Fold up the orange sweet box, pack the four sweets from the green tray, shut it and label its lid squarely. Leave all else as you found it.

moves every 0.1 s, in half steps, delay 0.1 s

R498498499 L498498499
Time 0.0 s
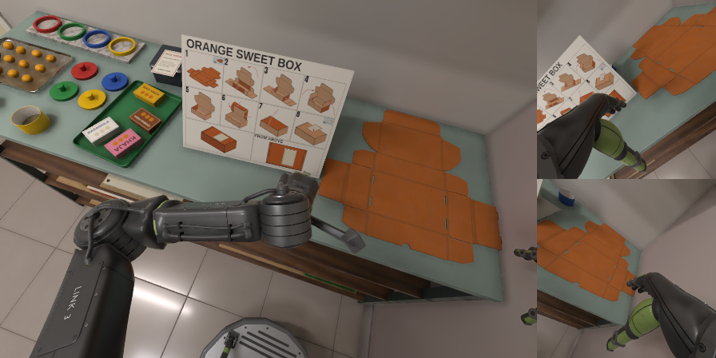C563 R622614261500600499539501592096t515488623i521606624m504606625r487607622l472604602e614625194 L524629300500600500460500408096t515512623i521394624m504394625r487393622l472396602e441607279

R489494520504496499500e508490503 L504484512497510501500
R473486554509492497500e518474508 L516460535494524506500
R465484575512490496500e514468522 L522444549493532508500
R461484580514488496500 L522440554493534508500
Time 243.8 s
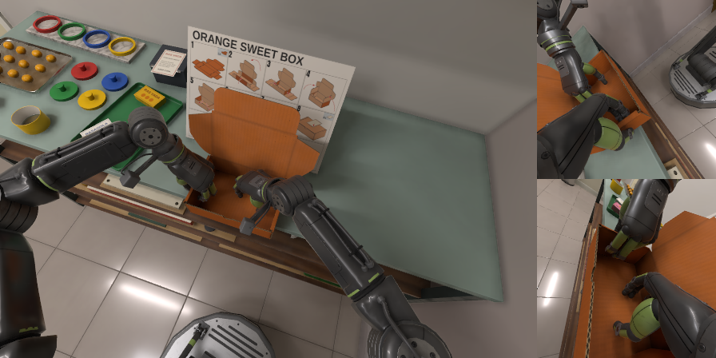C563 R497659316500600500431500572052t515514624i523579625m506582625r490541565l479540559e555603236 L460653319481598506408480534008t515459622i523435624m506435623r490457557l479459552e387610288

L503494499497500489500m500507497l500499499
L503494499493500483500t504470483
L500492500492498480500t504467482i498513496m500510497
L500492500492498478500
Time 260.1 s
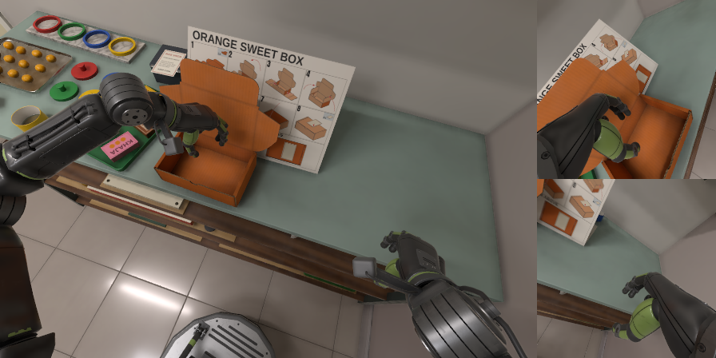C563 R564624271500600500550500587057t515511624i524583626m506583625r490540566l479539560e587569180 L472626337500600500423500436052t515487624i524420625m506420625r490460566l479461559e388601288

L539488492500466500500e534474511
L539486492500466500500
L530490491500472500500
L515494494500486500500
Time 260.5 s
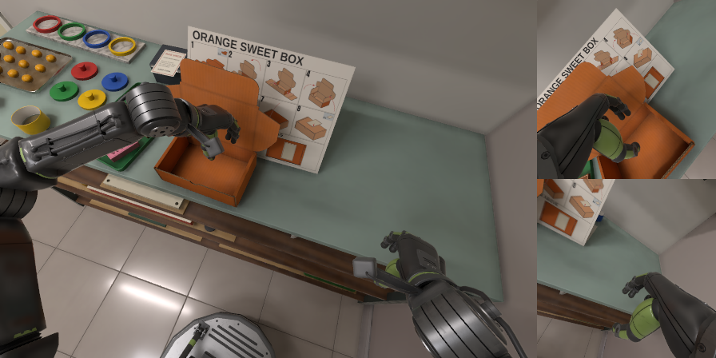C563 R564624271500600500550500587057t515511624i524583626m506583625r490540566l479539560e587569180 L480624336500600499442499419052t515487624i524420625m506420625r490460566l479461559e395596291

L503496497500496500500
hold
hold
hold
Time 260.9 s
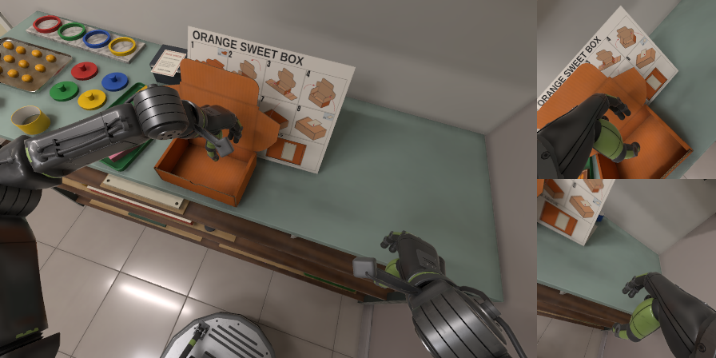C563 R564624271500600500550500587057t515511624i524583626m506583625r490540566l479539560e587569180 L481624336500600499445499416052t515487624i524420625m506420625r490460566l479461559e398595291

hold
Lt500502501i500497501m500499500
Lt500510501i499489502m500493501r500503509l500500502
Lt500518500i498480500m499484501r498490538l501501523
Lt500521498i497481498m498478500r496464553l497480545
Lt500516498i498488498m498481499r497437543l491447543
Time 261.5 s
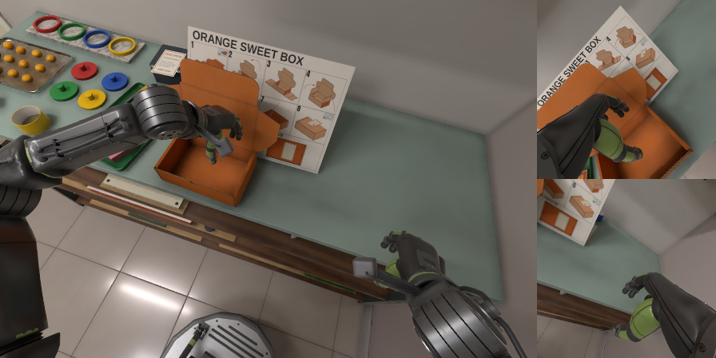C563 R564624271500600500550500587057t515511624i524583626m506583625r490540566l479539560e587569180 L481624336500600499445499416079t515500625i523404626m506408626r490459592l480464574e397595291

Li499493498r499447518l492437519
Lr501472503l494455497
Lr501486498l501484494
Ll501494497
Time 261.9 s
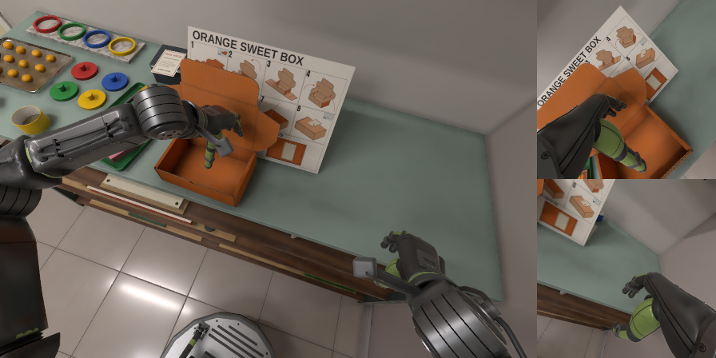C563 R564624271500600500550500587057t515511624i524583626m506583625r490540566l479539560e587569180 L481624336500600499445499416096t515512623i521397625m504394625r487399623l471400605e397595291

Rt500498500i499503500m500501500r500500501
Rt500492501i499510501m499506501r499498510l500500502 Lr500499499
Rt500484500i498514500m499515501r498508536l501500523
Rt500481499i498519498m498520500r495541553l497521545
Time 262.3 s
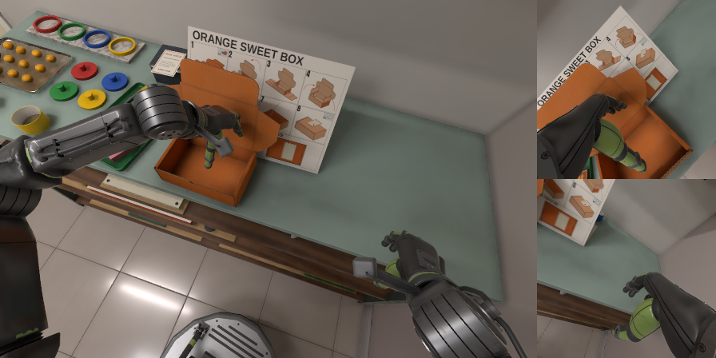C563 R564624271500600500550500587068t515506625i523590626m506587626r490538573l479538561e587569180 L481624336500600499445499416096t515512623i521397625m504394625r488393622l472397603e397595291

Rt500485498i498513498m498517499r498565542l491555542
Rr499557518l492559521
Rr502525502l496543497
Rr501511498l501516494
